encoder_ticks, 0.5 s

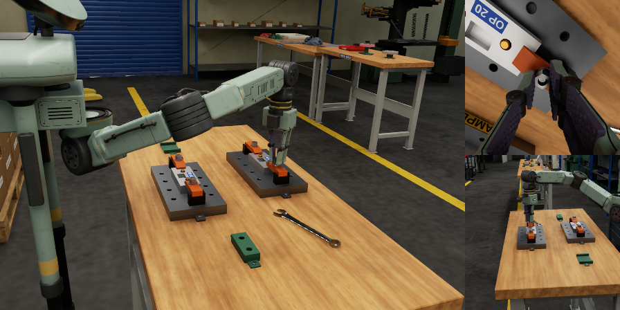R joints 56 114 -84 88 -66 96 -3, 748 -75 94, 0 0 -100, 61 -79 0, 16. Torso joints 595. Base. Camera 232 -1141 540, 31 88 -35, 95 -32 3
2686,3349,1096,3052,1298,3146,2019,16,595,0,0,2048

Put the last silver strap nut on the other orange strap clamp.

2684,3343,1100,3051,1292,3152,2772,0,594,0,0,2048
